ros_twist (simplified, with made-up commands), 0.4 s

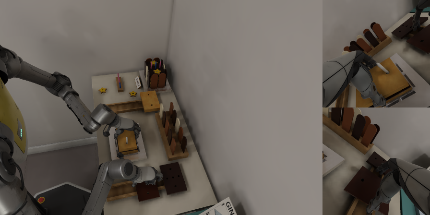R 520 -224 52, 0 0 -100, 98 -19 0, 104, tips 9 -11 133, 25 112 135, 7 112 136, -11 44 71. L 523 25 78, 0 2 -100, -98 20 0, 87, tips 9 10 132, 26 -93 135, 7 -94 135, -11 -95 131. Base. Camera 314 -623 1105, 34 56 -75, 90 -44 8

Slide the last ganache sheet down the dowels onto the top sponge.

right_twist: {linear: {x: -0.001, y: 0.001, z: -0.053}, angular: {x: 0.00, y: 0.00, z: 0.00}}
right_gripper: {position: 0.103}
right_thumb: {thumb_x: -0.001, thumb_y: 0.005, thumb_z: 0.002}
right_index: {index_x: 0.000, index_y: -0.005, index_z: 0.003}
right_middle: {middle_x: 0.000, middle_y: -0.005, middle_z: 0.000}
right_ring: {ring_x: 0.000, ring_y: 0.000, ring_z: 0.000}
left_twist: {linear: {x: 0.000, y: 0.001, z: -0.009}, angular: {x: 0.00, y: 0.00, z: 0.00}}
left_gripper: {position: 0.088}
left_thumb: {thumb_x: 0.012, thumb_y: 0.016, thumb_z: -0.003}
left_index: {index_x: 0.004, index_y: -0.022, index_z: 0.000}
left_middle: {middle_x: 0.001, middle_y: -0.011, middle_z: 0.000}
left_ring: {ring_x: -0.001, ring_y: -0.007, ring_z: 0.000}
cmd_vel: {linear: {x: 0.000, y: 0.000}, angular: {z: 0.000}}
